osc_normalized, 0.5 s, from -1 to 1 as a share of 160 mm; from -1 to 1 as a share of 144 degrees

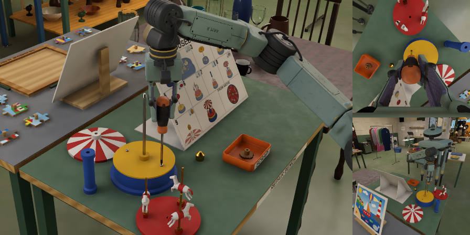R 667 281 226, -4 1 -100, 68 73 -2, 31. Base. Camera -20 1034 835, 55 -65 -52, -74 -67 4

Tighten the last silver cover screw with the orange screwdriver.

[-0.003, -0.015, -0.016, 0.001, 0.001, 0.376, 0.62, 0.000, 0.000, 0.000]
